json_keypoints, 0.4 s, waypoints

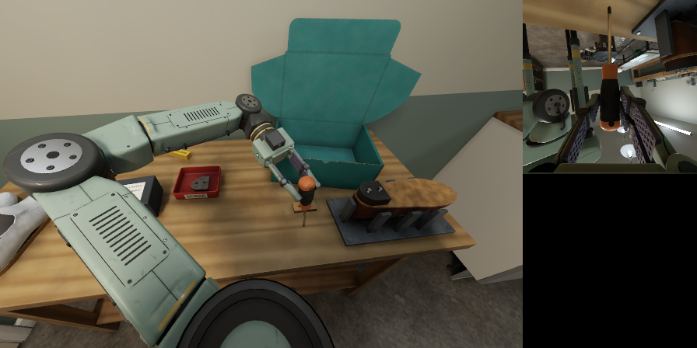R 494 -114 178, -82 -48 -32, 46 -88 14, 32. Base. Head -4 46. Camera 236 -6 498, 69 -5 -72, -7 -100 0
{"arm": {"points": [592.0, -57.0, 216.1, 481.8, -91.5, 174.3, 505.7, -137.4, 181.6]}, "base": [0.0, 0.0, 0.000], "head": [-0.068, 0.804]}

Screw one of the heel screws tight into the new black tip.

{"arm": {"points": [610.6, -70.5, 186.7, 496.8, -106.4, 158.5, 521.8, -150.1, 158.3]}, "base": [-0.1, 0.1, 0.000], "head": [-0.071, 0.802]}
